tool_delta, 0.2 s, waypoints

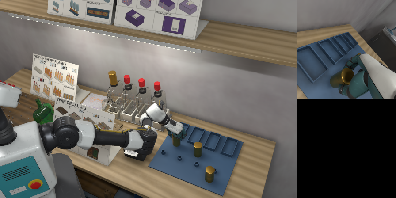R 58 1236 1118, 0 100 0, 98 0 -17, 38, tips 15 20 124, 23 74 125, 6 73 125, -10 40 64, -21 39 57. Base. Camera 1328, -5 65 76, 100 8 0

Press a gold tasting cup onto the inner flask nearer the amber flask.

R532447434500499489485t503537487i498479495m500481493r500500495l501501497 B500500500
